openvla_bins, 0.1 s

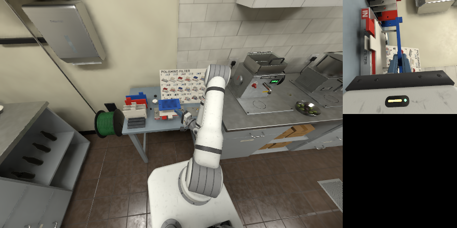R 41 -23 863, -66 -58 48, 0 -63 -77, 10. Base. Camera 1620, 0 -64 -77

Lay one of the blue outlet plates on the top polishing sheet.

128 134 135 128 128 128 0 128 128 128
